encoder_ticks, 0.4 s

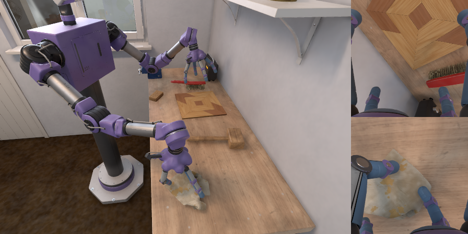R joints 50 6 56 54 -134 -23, 737 -324 33, 0 1 -100, 35 93 1, 56, tips 0 -38 179, 145 0 158, 0 37 179, -144 0 160. L joints 33 28 103 96 -148 106, 646 379 189, 36 -10 -93, -78 -59 -23, 195, tips 0 110 179, 110 0 179, 0 -110 179, -110 0 179. Camera 906 -767 754, -28 73 -63, 93 37 1
2617,2118,2681,2663,525,1785,56,0,-38,179,145,0,158,0,37,179,-144,0,160,2425,2364,3220,3146,359,3250,195,0,110,179,110,0,179,0,-110,179,-110,0,179

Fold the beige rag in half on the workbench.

2614,2118,2672,2647,548,1768,56,0,-38,179,146,0,158,0,38,179,-147,0,156,2425,2364,3220,3146,359,3249,195,0,110,179,110,0,179,0,-110,179,-110,0,179
